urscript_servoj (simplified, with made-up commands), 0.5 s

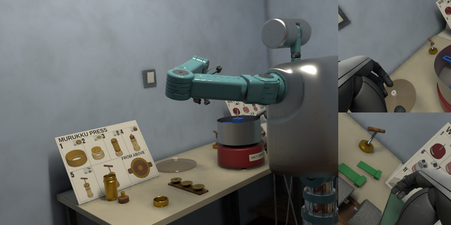R joints 109 74 -122 118 45 -51 70, 488 -358 114, 0 0 -100, 99 -11 0, 76, tips 15 1 125, 24 92 126, 7 92 126. L joints 115 61 -86 127 85 -67 60, 449 161 326, -7 -25 -97, -97 25 0, 25, tips 16 -19 106, 16 -75 108, 6 -43 74. Torso joints 286. Base. Camera -634 1283 528, 76 -64 -14, -65 -75 -10
right: servoj([1.9062, 1.2946, -2.1314, 2.0662, 0.7841, -0.8882, 1.2263])
right: rq_move(54)
right: set_thumb([0.015, 0.001, 0.125])
right: set_index([0.024, 0.092, 0.126])
right: set_middle([0.007, 0.092, 0.126])
left: servoj([1.9988, 1.0733, -1.5011, 2.2135, 1.4855, -1.1668, 1.0503])
left: rq_move(189)
left: set_thumb([0.016, -0.019, 0.106])
left: set_index([0.016, -0.075, 0.108])
left: set_middle([0.006, -0.043, 0.074])
set_torso([0.286])
set_base([0.000, 0.000, 0.0000])

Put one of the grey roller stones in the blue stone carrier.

right: servoj([1.8543, 1.2612, -2.1336, 2.0458, 0.7256, -0.8641, 1.2842])
right: set_thumb([0.015, 0.002, 0.125])
right: set_index([0.024, 0.092, 0.125])
right: set_middle([0.007, 0.091, 0.126])
left: servoj([1.9986, 1.0725, -1.5013, 2.2122, 1.4859, -1.1667, 1.0494])
set_base([0.000, 0.000, -0.0001])
